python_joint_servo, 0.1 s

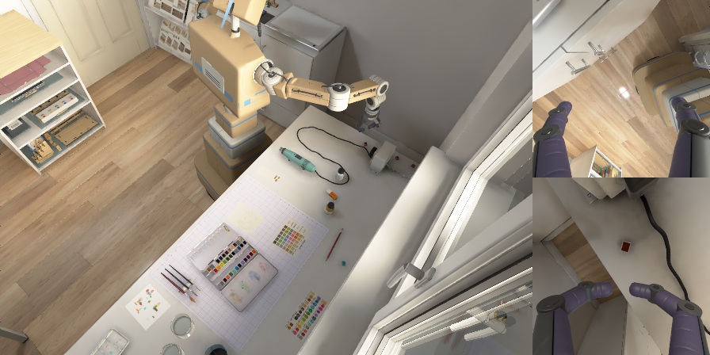R joints 114 68 -117 66 -79 10 -75, 393 -599 83, 12 0 -99, -94 31 -11, 18, tips 0 -18 130, 0 17 131. L joints 131 40 -113 112 -83 28 -132, 370 291 192, 0 0 -100, -34 -94 0, 126, tips 0 75 146, 0 -74 147. Torso joints 398. Base. Camera -752 -1182 1406, 36 42 -84, 79 -62 2
right.servo_j([1.990, 1.194, -2.038, 1.147, -1.384, 0.179, -1.302])
right.gripper.move(0.018)
right.move_thumb(0.000, -0.018, 0.130)
right.move_index(0.000, 0.017, 0.131)
left.servo_j([2.295, 0.699, -1.965, 1.951, -1.440, 0.481, -2.308])
left.gripper.move(0.126)
left.move_thumb(0.000, 0.075, 0.146)
left.move_index(0.000, -0.074, 0.147)
torso.move(0.398)
base.move(0.000, 0.000, 0.000)

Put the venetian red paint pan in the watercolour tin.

right.servo_j([1.965, 1.196, -2.009, 1.118, -1.389, 0.186, -1.158])
right.move_index(0.000, 0.016, 0.131)
